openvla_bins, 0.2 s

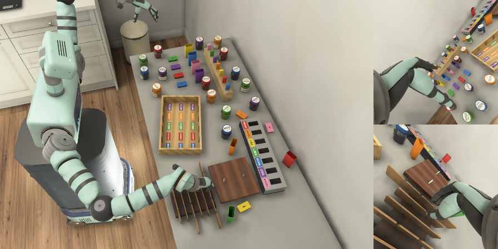R 66 267 1286, -1 56 83, 97 -20 14, 24, tips 13 21 105, 18 58 105, 4 58 105. L -190 -484 1434, 0 57 82, -100 7 -5, 81, tips 13 10 103, 18 -89 104, 3 -90 105. Base. Camera 2158, 0 -57 -82

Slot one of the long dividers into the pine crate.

143 133 143 127 126 127 49 128 130 128 128 126 128 128 126 128 128 128 128 128 128 128 255 128 128 128 128 128 128 128 128 128 128 128 128
